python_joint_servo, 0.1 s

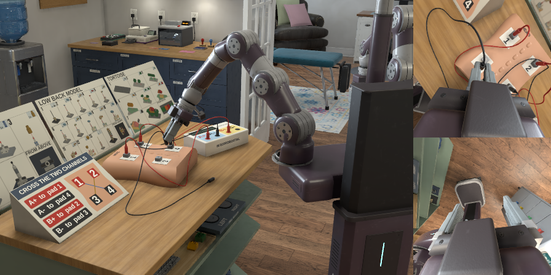R joints 8 3 -1 124 0 54 -8, 345 -228 1053, 0 0 -100, 0 -100 0, 94. L joints 32 39 -4 102 -50 40 106, 405 537 965, -8 54 -84, 99 16 0, 12. Torso joints 671. Base. Camera -1280 808 1600, 91 -23 -35, -24 -97 0
right.servo_j([0.138, 0.049, -0.014, 2.171, 0.000, 0.936, -0.138])
right.gripper.move(0.094)
left.servo_j([0.560, 0.675, -0.068, 1.786, -0.878, 0.706, 1.852])
left.gripper.move(0.012)
torso.move(0.671)
base.move(0.000, 0.000, 0.000)

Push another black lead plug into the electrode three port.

left.servo_j([0.538, 0.658, -0.001, 1.840, -1.260, 0.668, 2.126])
left.gripper.move(0.000)
